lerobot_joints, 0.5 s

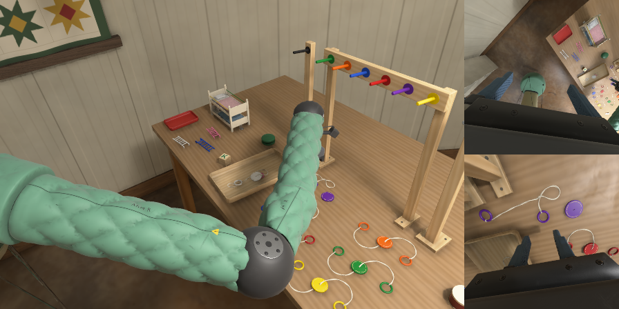R joints 21 70 -21 88 72 -89 48, 682 -744 61, 0 1 -100, -69 -72 -1, 46. L joints 124 21 -102 81 -59 96 -122, 806 -3 605, 0 0 -100, 0 -100 0, 110. Torso joints 712. Camera -134 -871 781, 72 33 -61, 34 -93 -10
{"right_j1.pos": 20.7, "right_j2.pos": 70.1, "right_j3.pos": -21.1, "right_j4.pos": 87.6, "right_j5.pos": 71.6, "right_j6.pos": -89.3, "right_j7.pos": 48.3, "right_grip.pos": 42, "left_j1.pos": 124.3, "left_j2.pos": 21.2, "left_j3.pos": -102.3, "left_j4.pos": 80.7, "left_j5.pos": -59.1, "left_j6.pos": 95.9, "left_j7.pos": -122.3, "left_grip.pos": 100, "t1.pos": 712.4}

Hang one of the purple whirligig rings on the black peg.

{"right_j1.pos": 22.4, "right_j2.pos": 69.4, "right_j3.pos": -21.4, "right_j4.pos": 83.5, "right_j5.pos": 70.7, "right_j6.pos": -89.3, "right_j7.pos": 44.7, "right_grip.pos": 42, "left_j1.pos": 124.4, "left_j2.pos": 21.3, "left_j3.pos": -102.3, "left_j4.pos": 80.8, "left_j5.pos": -59.1, "left_j6.pos": 95.9, "left_j7.pos": -122.3, "left_grip.pos": 100, "t1.pos": 712.4}
